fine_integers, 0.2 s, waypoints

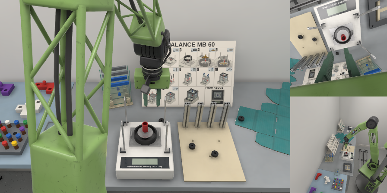R 573 147 213, 1 0 -100, -56 83 0, 31. Base. Camera 6 -235 814, 62 45 -64, 58 -82 -1
57323,14676,21288,-9265,29950,-11,3080,0,0,0

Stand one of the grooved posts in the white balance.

61943,12587,23188,-9254,29964,-27,3380,-11,-1,0
